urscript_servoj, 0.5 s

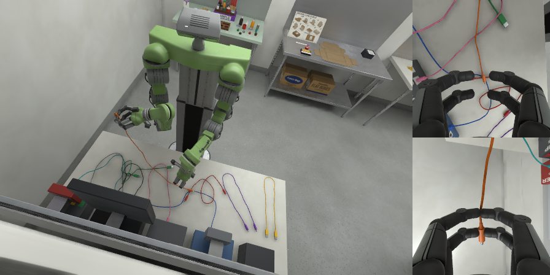R joints -29 -3 41 119 19 153 50, 375 -296 360, 20 -92 -34, 98 21 1, 0, tips 19 -8 131, 18 5 130, -18 11 129, -18 -10 129. L joints -12 -10 85 43 110 165 101, 494 91 141, -3 -8 -100, -95 31 0, 22, tips 19 20 131, 18 -19 130, -18 -19 131, -18 19 130. Torso joints 722. Base. Camera 894 175 1124, -59 -2 -81, -23 96 14
servoj([-0.5011, -0.0503, 0.7183, 2.0760, 0.3279, 2.6690, 0.8789]) # right
rq_move(255) # right
set_thumb([0.019, -0.008, 0.131]) # right
set_index([0.018, 0.005, 0.130]) # right
set_middle([-0.018, 0.011, 0.129]) # right
set_ring([-0.018, -0.010, 0.129]) # right
servoj([-0.2019, -0.1823, 1.4833, 0.7554, 1.9275, 2.8804, 1.7624]) # left
rq_move(210) # left
set_thumb([0.019, 0.020, 0.131]) # left
set_index([0.018, -0.019, 0.130]) # left
set_middle([-0.018, -0.019, 0.131]) # left
set_ring([-0.018, 0.019, 0.130]) # left
set_torso([0.722])
set_base([0.000, 0.000, 0.0000])

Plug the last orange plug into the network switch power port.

servoj([-0.3796, -0.0917, 0.7215, 2.1648, 0.5165, 2.5535, 0.9234]) # right
set_thumb([0.018, 0.016, 0.110]) # right
set_index([0.018, -0.028, 0.097]) # right
set_middle([-0.018, -0.021, 0.101]) # right
set_ring([-0.018, 0.021, 0.101]) # right
set_index([0.018, -0.019, 0.131]) # left
set_ring([-0.018, 0.019, 0.131]) # left
set_base([0.000, 0.000, -0.0002])
